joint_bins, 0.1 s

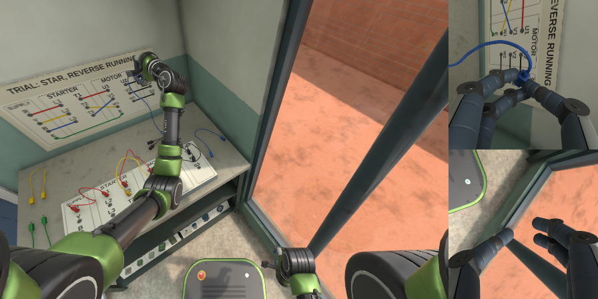R joints -2 -48 129 4 -96 11, 195 -221 695, 43 -6 -90, 89 -16 43, 24, tips 0 -21 145, 12 20 147, -12 20 146. L joints -7 38 96 -68 -57 -148, 758 333 1177, 51 69 -51, 47 27 84, 0, tips 0 7 142, 12 -13 147, -12 5 142. Torso joints 553. Base. Head 0 53. Camera 107 0 1551, 60 0 -80, 0 -100 0

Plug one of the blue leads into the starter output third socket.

128 128 128 128 128 128 48 128 128 128 128 128 128 128 128 128 128 128 128 125 134 123 0 128 128 128 128 128 128 128 128 128 128 128 128 128 128 128
